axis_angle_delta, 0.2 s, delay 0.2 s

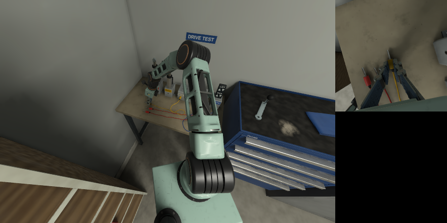R 634 148 24, 14 23 -96, 83 -55 -1, 14. Camera -7 120 713, 60 -12 -79, -20 -98 0

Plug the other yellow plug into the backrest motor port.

position: -0.9 -1.6 4.2; rotation: -0.01 -0.01 -1.00 22.5; gripper: 0.0
